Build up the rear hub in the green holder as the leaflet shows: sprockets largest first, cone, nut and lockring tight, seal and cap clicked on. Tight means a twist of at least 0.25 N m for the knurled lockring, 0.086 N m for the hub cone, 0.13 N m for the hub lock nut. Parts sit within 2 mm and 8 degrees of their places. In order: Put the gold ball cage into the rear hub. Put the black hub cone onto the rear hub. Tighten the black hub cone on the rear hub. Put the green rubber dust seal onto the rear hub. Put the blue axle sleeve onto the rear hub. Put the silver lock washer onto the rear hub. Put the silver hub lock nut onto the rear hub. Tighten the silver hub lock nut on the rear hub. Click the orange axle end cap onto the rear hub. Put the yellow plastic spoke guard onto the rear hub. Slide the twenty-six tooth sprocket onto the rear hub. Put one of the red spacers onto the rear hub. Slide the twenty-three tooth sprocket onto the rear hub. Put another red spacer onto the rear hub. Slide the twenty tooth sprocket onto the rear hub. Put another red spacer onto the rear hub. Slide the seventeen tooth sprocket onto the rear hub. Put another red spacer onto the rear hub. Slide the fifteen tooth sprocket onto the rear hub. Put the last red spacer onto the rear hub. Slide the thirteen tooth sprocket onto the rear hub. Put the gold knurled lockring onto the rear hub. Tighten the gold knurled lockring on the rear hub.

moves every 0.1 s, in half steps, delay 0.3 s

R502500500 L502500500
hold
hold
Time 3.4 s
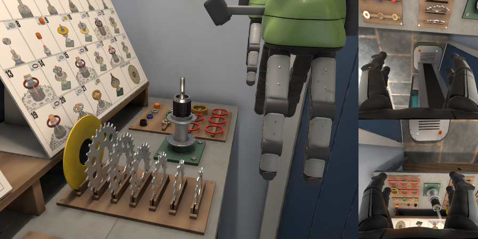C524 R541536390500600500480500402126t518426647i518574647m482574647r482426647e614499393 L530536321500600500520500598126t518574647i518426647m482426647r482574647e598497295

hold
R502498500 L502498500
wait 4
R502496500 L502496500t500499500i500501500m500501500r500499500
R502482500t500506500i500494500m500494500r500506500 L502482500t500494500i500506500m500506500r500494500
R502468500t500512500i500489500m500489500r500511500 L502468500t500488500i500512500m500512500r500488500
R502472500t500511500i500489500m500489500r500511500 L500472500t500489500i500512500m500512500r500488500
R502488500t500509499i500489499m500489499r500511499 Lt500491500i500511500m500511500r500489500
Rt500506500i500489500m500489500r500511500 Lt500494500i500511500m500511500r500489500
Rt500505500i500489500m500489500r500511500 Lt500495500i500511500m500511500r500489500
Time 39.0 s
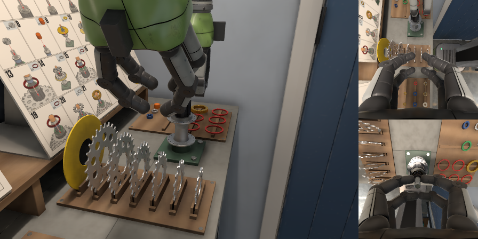C524 R507547378499600501548500588010t518487630i518512630m482506627r482494627e584492382 L495529330513585552597500476012t518514647i518486646m482486646r482514646e564486291

R486500493498620500500t500505497i500491495m500498499r500502499
R485500495500618500500t500504498i500492496m500499500r500501500
R484500499500618500500i500493497m500500501r500500501
R484500503500618500500t500503498
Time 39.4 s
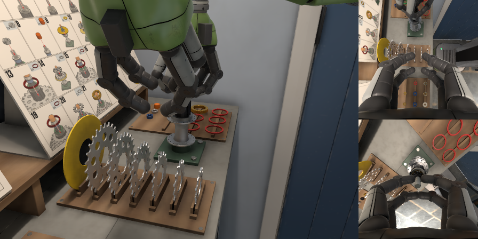C524 R505547376500600500594500533010t518487630i518513630m482506627r482494627e581496381 L495529330513585552597500476012t518514647i518486646m482486646r482514646e564486291

R485498507498618500500t500503499i500494497
R486500511498618502500m500500499r500499500
R488500513500618502500m500501500
R493500516500618500500i500494498
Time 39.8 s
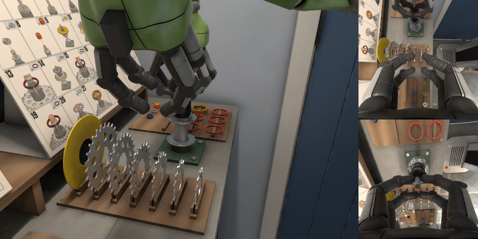C524 R501547376500600500588500453010t518486630i518513630m482507629r482493629e577498381 L495529330513585552597500476012t518514647i518486646m482486646r482514646e564486291

R495500517498618500500
R498500519498618500500i500494497m500499499r500501499
R504500520500618500500i500493497
R508500519500618500500
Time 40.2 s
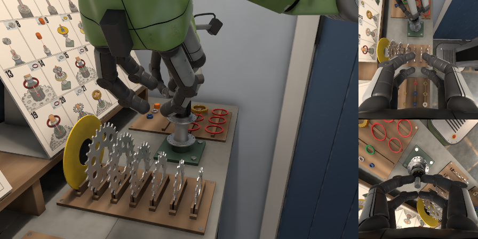C524 R499547379500600500524500403011t518486630i518513631m482508628r482492628e574501382 L495529330513585552597500476012t518514647i518486646m482486646r482514646e564486291

R510500518500618500500
R513500516498618500500t500504498
R517500513498618502500
R519500510500618500500
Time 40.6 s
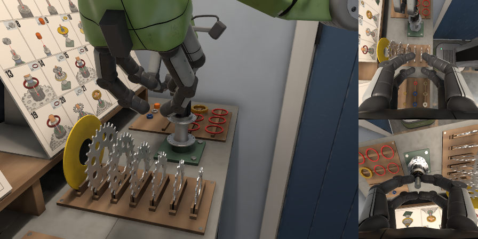C524 R500547383500600500444500417011t518486630i518513631m482507628r482492628e574504383 L495529330513585552597500476012t518514647i518486646m482486646r482514646e564486291

R520500506500618500500
R521500502500618500500e511510502 Le498502500
R520500498500618500500e514506499
R520500496498612500500t500502499i500494498e510508500
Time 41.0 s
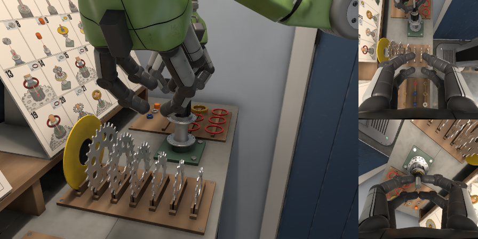C524 R503547384500600500401500486010t518487630i518513631m482507628r482492628e576508384 L495529330513585552597500476012t518514647i518486646m482486646r482514646e564486291

R514500497498576500500t500501500i500498499e504510499
R508500498500538500500t500499500i500501500m500501500r500499500e500506500
R504500499500514500500t500499500i500501500m500502500r500498500e498500500
R504500499500504500500t500498500i500502500m500503500r500497500
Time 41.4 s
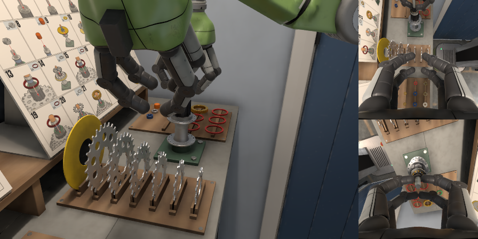C524 R506547384499600500417500556011t518486630i518513631m482507628r482492628e579510384 L495529330513585552597500476012t518514647i518486646m482486646r482514646e564486291

Rt500497500i500502500m500503500r500497500
Rt500495500i500505500m500507501r500493501
Rt500497500m500508502r500493502
Ri500503500m500507502r500493502
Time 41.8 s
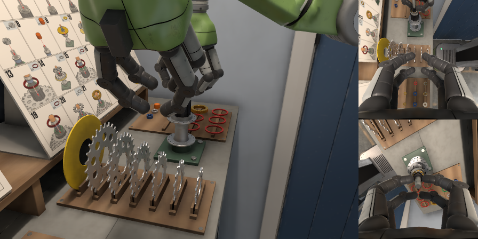C524 R506547384500600500421500561016t518483631i518516631m482510628r482490628e579510384 L495529330513585552597500476012t518514647i518486646m482486646r482514646e564486291

hold
R498498502500486500500m500503501
R493496504500444500500
R487496505500406500500r500499501
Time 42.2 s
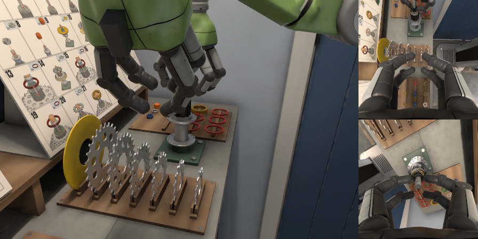C524 R506547384500600500420500560022t518481631i518519631m482518630r482482630e579510384 L495529330513585552597500476012t518514647i518486646m482486646r482514646e564486291

R485498505500386500500
R484498501500384500500
R485498497500384500500
R486498493500384500500
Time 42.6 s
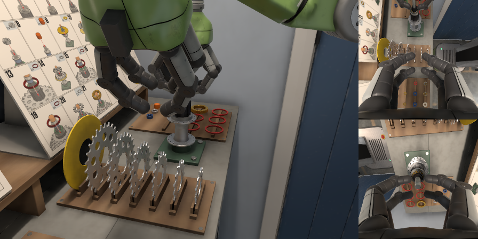C524 R503547384500600500400500510022t518481631i518519631m482519630r482481631e577508384 L495529330513585552597500476012t518514647i518486646m482486646r482514646e564486291

R488498490500384502500
R489498488500382502500
R495498487500382500500
R497498484500384500500
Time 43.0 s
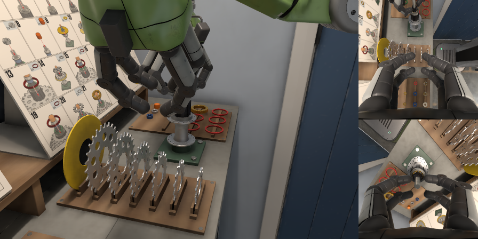C524 R500547383500600500432500426022t518481631i518519631m482519630r482481631e575504384 L495529330513585552597500476012t518514647i518486646m482486646r482514646e564486291

R501498484500384502500
R503498483500384502500
R507498482500384500500
R509500484500384500500
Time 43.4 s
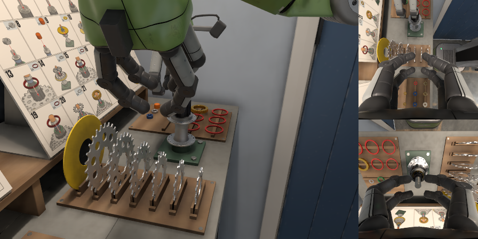C524 R499547380500600500498500400022t518481631i518519631m482519630r482481631e574501383 L495529330513585552597500476012t518514647i518486646m482486646r482514646e564486291

R514498487500382500500
R516498490500382500500
R517498492500384500500
R519500494500384500500
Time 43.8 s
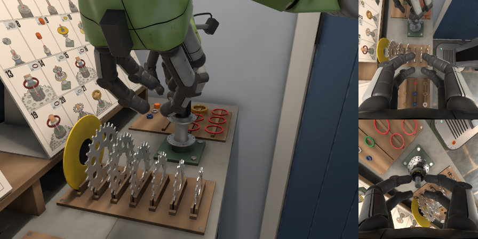C524 R500547377500600500572500431022t518481631i518519631m482519630r482481631e576499382 L495529330513585552597500476012t518514647i518486646m482486646r482514646e564486291

R520500498500384500500
R519498502500384500500
R520498506500382500500
R519498510500382500500
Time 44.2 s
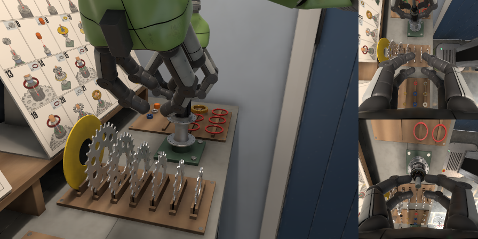C524 R503547376500600500600500506022t518481631i518519631m482519630r482481631e580496381 L495529330513585552597500476012t518514647i518486646m482486646r482514646e564486291

R515500513500382500500
R512498516500384500500t500504500i500495499m500497500r500504500
R510500516500384500500t500505500m500495500r500505500
R507498515500398500500t500505500i500494500r500505500
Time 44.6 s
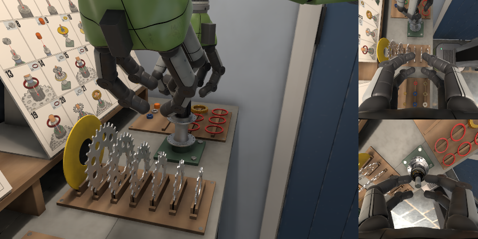C524 R507547377500600500563500578022t518481631i518519631m482519630r482481631e583493382 L495529330513585552597500476012t518514647i518486646m482486646r482514646e564486291

R504500509500438500500t500503500i500495500m500495500r500505500
Rt500498500i500499500m500499500r500501500e502478502
Rt500502498i500495497m500495498r500506497e500482500 Le498502500
Rt500506495i500489493m500491494r500510493
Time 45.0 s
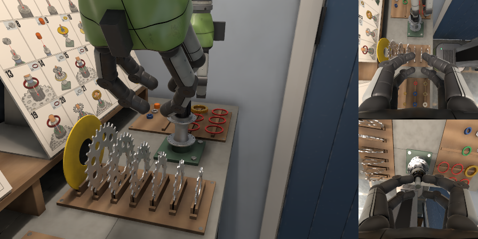C524 R508547380500600500500500600012t518486631i518514631m482514630r482487631e585491383 L495529330513585552597500476012t518514647i518486646m482486646r482514646e564486291

R502498500t500508495i500486492m500488493r500512492
Ri500488493
Rt500509496i500486493m500492497r500507497
Rr500507498
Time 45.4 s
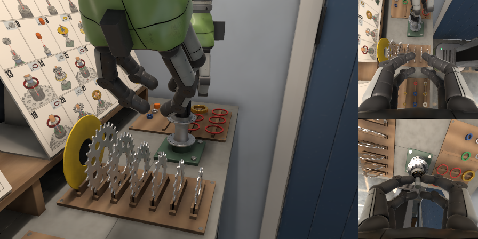C524 R508547380500600500500500600010t518486629i518513630m482507626r482495626e585488383 L495529330513585552597500476012t518514647i518486646m482486646r482514646e564487291

hold
R502496500t500507496i500487493m500495497r500506498
Rt500506497i500489494m500497498r500503498
Rt500504498i500491496m500498500r500501500
Ri500493496m500499500r500500501
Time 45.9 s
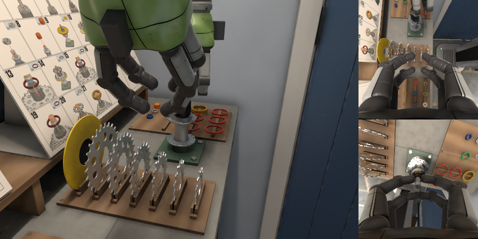C524 R508547380500600500500500600010t518487630i518513631m482507627r482495627e585488383 L495529330513585552597500476012t518514647i518486646m482486646r482514646e564487291

R502498498500502502500t500503499i500494497m500501501r500499501
R501498494500534502500t500502499
R499498486500582500500i500495497m500501500r500499500
R494498483500614500500m500501500
R492500483500624500500
R489500486500626500500i500494497
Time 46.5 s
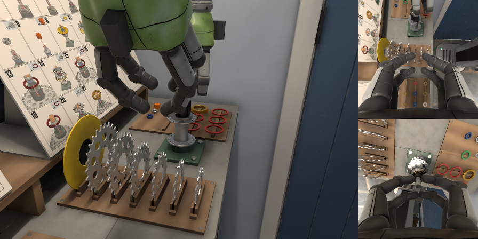C524 R508547379500600500515500599011t518487630i518513631m482508629r482493628e585490383 L495529330513585552597500476012t518514647i518486646m482486646r482514646e564487291

R487498488500626500500t500503499i500492497m500499500r500501500
R484498491500626500500i500492496m500498499r500502499
R483500495500626500500t500504498
R484500499500624500500t500503498
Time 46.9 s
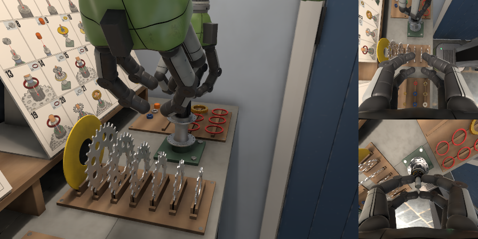C524 R505547376500600500586500552011t518487630i518514631m482509629r482493628e581493382 L495529330513585552597500476012t518514647i518486646m482486646r482514646e564487291

R482498504500624502500t500503499
R486498509500624502500i500493497r500500501
R486498513500626500500
R489500515500626500500t500503499m500499500
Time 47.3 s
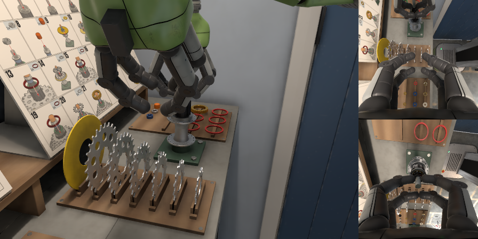C524 R502547376500600500594500467010t518487630i518513631m482508628r482494628e577497381 L495529330513585552597500476012t518514647i518486646m482486646r482514646e564487291

R493500516500626500500t500502499i500494497m500501500
R498500519500624500500r500499500
R502500520500624500500i500495498
R506500519500624502500
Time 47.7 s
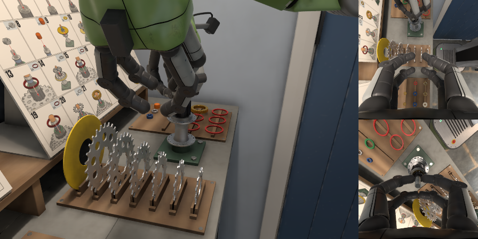C524 R499547379500600500523500403011t518486631i518513631m482508628r482493629e574500382 L495529330513585552597500476012t518514647i518486646m482486646r482514646e564487291

R510500518500626502500t500504498i500495497m500499500r500501499e506512507 Le498502500
R515500515500626500500i500494497 Le496494501
R517500513500626500500
R520502508500626500500
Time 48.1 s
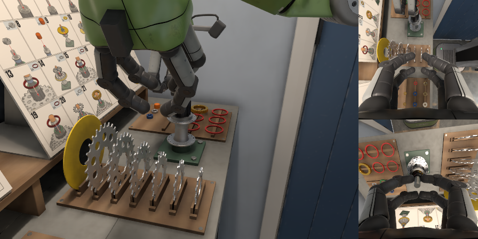C524 R499547382500600500449500414011t518486631i518512631m482509628r482492629e575503383 L495529330513585552597500476012t518514647i518486646m482486646r482514646e564487291

R521500504500626500500
R522500499498626500500
R522500496500624500500i500495497
R515500495500594500500t500502499i500498499
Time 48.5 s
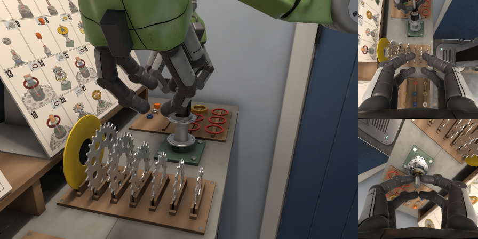C524 R503547384500600500400500497010t518486631i518512631m482508628r482493628e577507384 L495529330513585552597500476012t518514647i518486646m482486646r482514646e564486291

R509500496500552500500t500499500i500499500r500499500
R504500497500520500500i500501500m500501500
R502500500t500498500i500501500m500502500r500498500
Rt500497500i500502500m500503500r500497500
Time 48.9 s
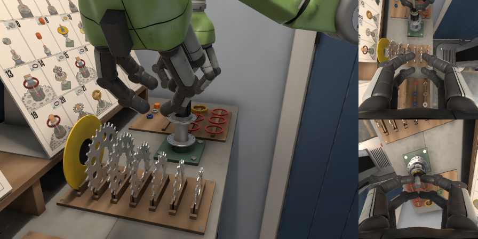C524 R506547384500600500419500558012t518486631i518513631m482508628r482493628e579510384 L495529330513585552597500476012t518514647i518486646m482486646r482514646e564486291

Rt500496500i500504500m500505500r500495500
Rt500495500i500506500m500508501r500491501
Rt500498500i500504500m500508502r500492502
Rr500494502
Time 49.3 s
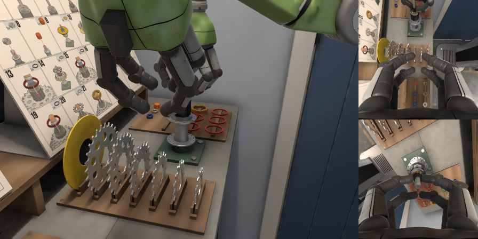C524 R506547384500600500420500560016t518483631i518515631m482510628r482491628e579510384 L495529330513585552597500476012t518514647i518486646m482486646r482514646e564486291

R502500502t500501500
hold
Rr500499500
hold
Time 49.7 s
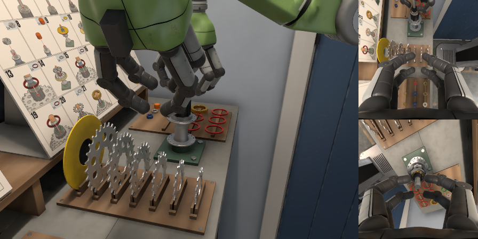C524 R506547384500600500420500560023t518480631i518519631m482518630r482483630e579510384 L495529330513585552597500476012t518514647i518486646m482486646r482514646e564486291

hold
R498498502500454500500
R491498504500406500500
R487498505500382500500
R484498501500382500500
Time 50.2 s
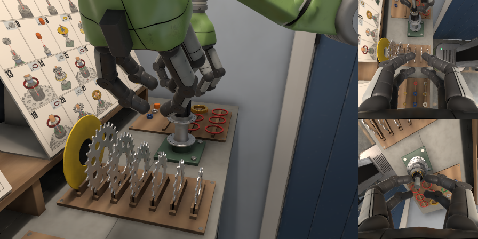C524 R505547384500600500410500543023t518481631i518519631m482518630r482481630e579510384 L495529330513585552597500476012t518514647i518486646m482486646r482514646e564486291

R485498497500382500500
R485498495500382500500
R488498492500382500500
R489498488500382502500
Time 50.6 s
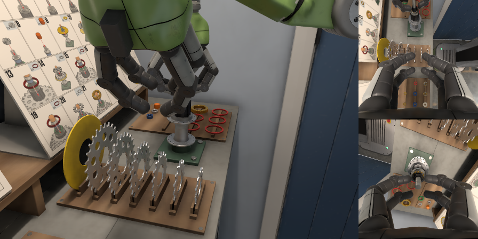C524 R502547384500600500404500471023t518481631i518519631m482518630r482481630e576506384 L495529330513585552597500476012t518514647i518486646m482486646r482514646e564486291

R493498485500382502500
R495498485500382500500
R500498482500384500500
R502498481500382500500
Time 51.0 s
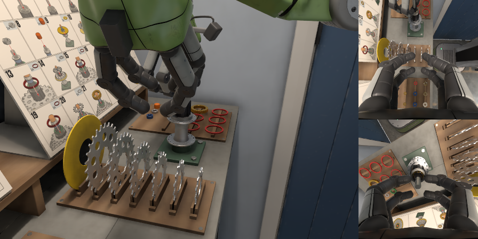C524 R499547382500600500457500410023t518481631i518519631m482518630r482481630e574503383 L495529330513585552597500476012t518514647i518486646m482486646r482514646e564486291

R507498482500382500500
R509498486500382500500
R516500487500382500500
R516498488500382500500
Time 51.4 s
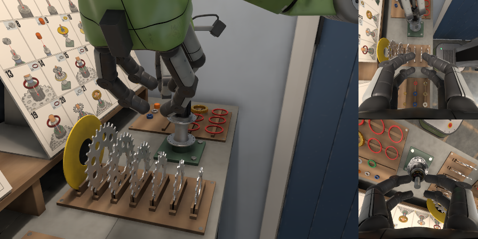C524 R499547378500600500538500408023t518481631i518519631m482518630r482481630e575500382 L495529330513585552597500476012t518514647i518486646m482486646r482514646e564486291

R519498492500382500500
R520498496500384500500
R520500500500382500500
R519500502500382500500
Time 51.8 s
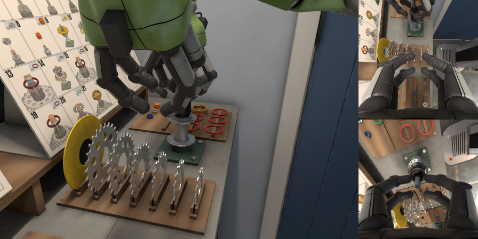C524 R502547376500600500594500466023t518481631i518519631m482518630r482481630e578498381 L495529330513585552597500476012t518514647i518486646m482486646r482514646e564486291

R518498507500382500500
R517498511500382500500
R515498513500382500500
R513500514500382500500t500503500i500497500m500498500r500503500
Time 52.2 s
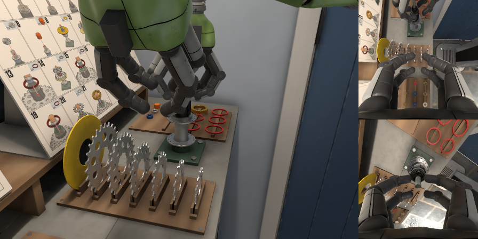C524 R505547376500600500588500547023t518481631i518519631m482518630r482481630e582495382 L495529330513585552597500476012t518514647i518486646m482486646r482514646e564486291

R510500516500382500500t500506500i500494500m500495500r500505500
R506498517500390500500
R504498511500428500500t500504500i500494499m500495500r500505500
Rt500500499i500499499m500496500r500504500
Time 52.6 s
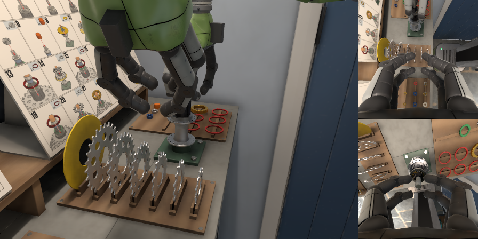C524 R507547379500600500525500597018t518483631i518517631m482517630r482483630e584492383 L495529330513585552597500476012t518514647i518486646m482486646r482514646e564486291

R502500500500496500500t500501498i500494497m500496498r500504498
Rt500505496i500489494m500492495r500508495
R502498500500508500500t500508495i500485491m500489492r500511492
R502498491500546500500i500486492m500491494r500509494
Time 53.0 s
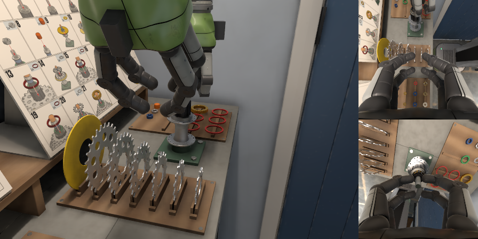C524 R508547380500600500493500600013t518485630i518514631m482512630r482488630e585491383 L495529330513585552597500476012t518514647i518486646m482486646r482514646e564486291

R501498485500588500500t500509496i500485492m500492497r500508497
R496498482500612500500m500493497r500507497
R492498483500616500500i500486493m500494498r500507498
R491498486500616500500t500507497i500487494m500495498r500505498
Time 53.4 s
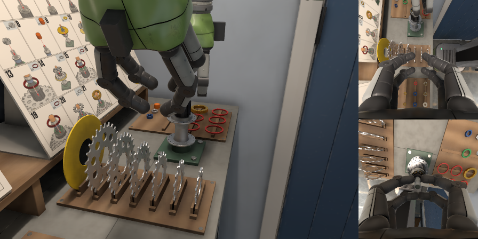C524 R508547379500600500523500597010t518487629i518512630m482506626r482494626e584492383 L495529330513585552597500476012t518514647i518486646m482486646r482514646e564486291

R487500488500616500500t500505498i500489495m500497499r500503499
R486500493500618500500t500504498i500491495m500499499r500501499
R485500495500618500500t500503498i500492496m500501500r500499500
R484500499500618500500t500502499i500494497m500501501
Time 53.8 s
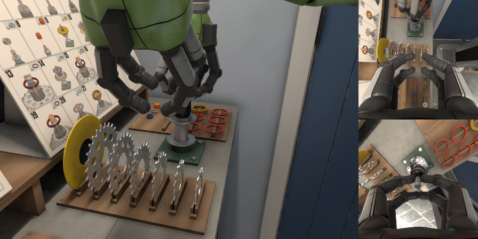C524 R505547376500600500587500549010t518487630i518513631m482506628r482494628e581496382 L495529330513585552597500476012t518514647i518486646m482486646r482514646e564486291

R484500503500618500500m500501501r500498501
R485498507500616502500
R488500509500616502500r500500501
R490500512500616500500r500501500
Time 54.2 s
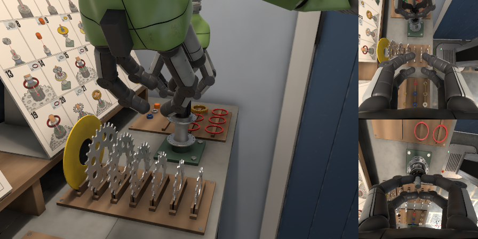C524 R501547376500600500591500459011t518486630i518513631m482508628r482492628e577499381 L495529330513585552597500476012t518514647i518486646m482486646r482514646e564486291

R493500516500618500500
R495498517500618500500
R500500518500618500500
R504500518498616500500t500504498
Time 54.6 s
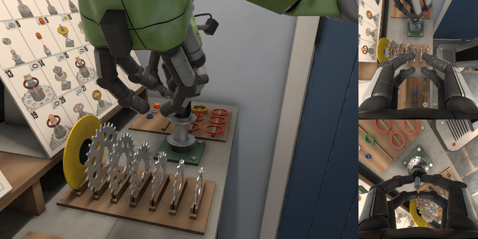C524 R499547378500600500542500409011t518486631i518513631m482508629r482492629e575501382 L495529330513585552597500476012t518514647i518486646m482486646r482514646e564486291

R506500519500616500500
R510500516500616500500
R513500516500618500500
R517498513500618500500
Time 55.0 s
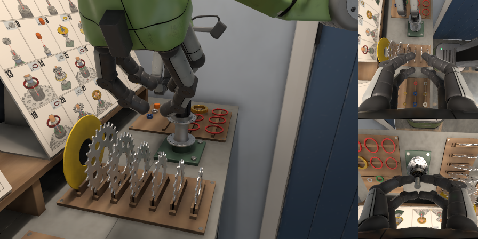C524 R499547382500600500452500412011t518486630i518513631m482508629r482493629e574504383 L495529330513585552597500476012t518514647i518486646m482486646r482514646e564486291

R518500508500618500500
R519500504500616500500
R521500502500616500500
R520500498500618500500
